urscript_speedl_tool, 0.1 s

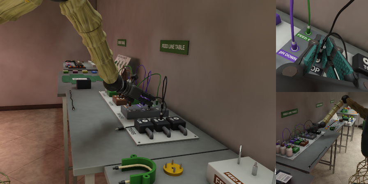R 69 285 1095, 75 46 47, 53 0 -85, 12. Camera 378, 1 22 98, 100 -4 0

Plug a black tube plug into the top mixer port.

speedl(in_tool([-0.005, 0.001, -0.005, 0.00, 0.00, 0.00]), a=5)
rq_move(232)
